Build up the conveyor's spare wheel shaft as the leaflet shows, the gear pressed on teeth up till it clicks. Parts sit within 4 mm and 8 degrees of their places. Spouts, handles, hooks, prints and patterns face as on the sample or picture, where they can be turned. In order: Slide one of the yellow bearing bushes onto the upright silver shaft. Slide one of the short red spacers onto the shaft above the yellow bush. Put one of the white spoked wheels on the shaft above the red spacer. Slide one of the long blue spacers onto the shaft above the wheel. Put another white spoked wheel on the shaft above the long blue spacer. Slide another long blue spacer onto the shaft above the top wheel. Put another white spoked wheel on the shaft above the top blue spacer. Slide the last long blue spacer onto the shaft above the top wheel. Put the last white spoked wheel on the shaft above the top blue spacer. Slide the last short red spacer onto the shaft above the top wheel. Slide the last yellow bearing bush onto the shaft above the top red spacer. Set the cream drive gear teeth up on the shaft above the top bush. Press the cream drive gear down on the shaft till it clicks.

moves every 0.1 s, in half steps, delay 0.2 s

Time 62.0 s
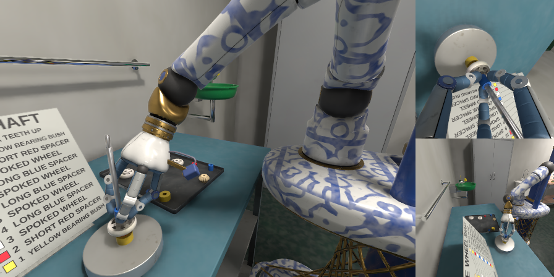C519 R461561321461584463439446442017t500485646i513506646m482508647e548461322

Ri502501500m499501499
Rt500499499m500500499
hold
hold
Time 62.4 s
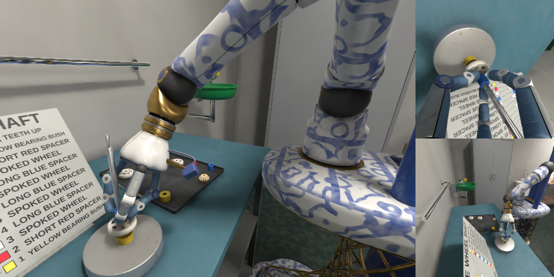C519 R460560320461584463439446442022t500482646i515508646m480509647e548461322

R513486510t500498500i503501500m499501500
R527470524t500491500i508505500m495504500
R538454541t500486501i513508500m490507500
R537450557t500484501i515510501m488509500e532454535
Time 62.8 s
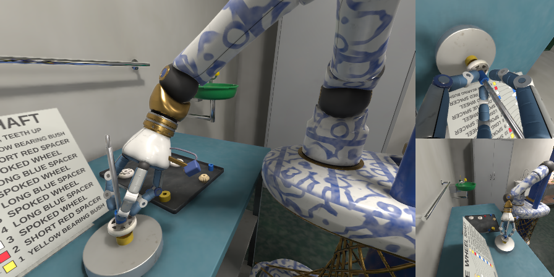C519 R462558322461584463439446442024t500480645i517508646m480509647e549460323

R511464574501500501500t500489501e507474530
R480484588506504503500e476498521
R457500593514506503500e459516510
R449510587521506499500e451530498
